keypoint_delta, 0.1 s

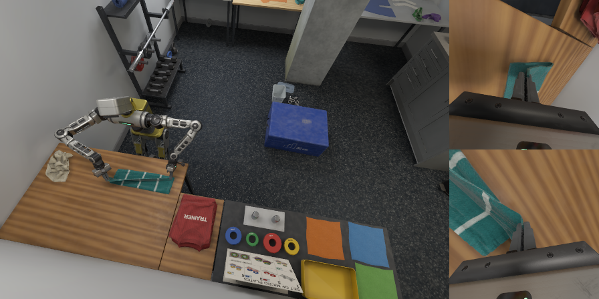R -870 1438 523, 9 89 -44, -53 -33 -78, 3. L -404 1508 567, -18 76 -62, -7 -64 -76, 3. Base. Camera 2361, 2 87 49, 100 -2 0

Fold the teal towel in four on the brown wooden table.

R501507515492499498502501503 L501500500502503503501497496 B500500500
